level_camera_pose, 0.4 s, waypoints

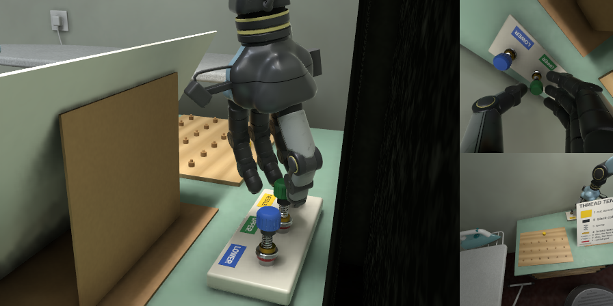R 73 219 521, 19 98 7, -36 1 93, 34, tips 0 -30 176, 30 27 178, 0 27 178, -30 27 178. Camera 1077, 1 34 94, 100 -2 0
R518555380519598507464501593034t500500500i500500500m500500500r500500500

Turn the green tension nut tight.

R518555380516598513434500575034
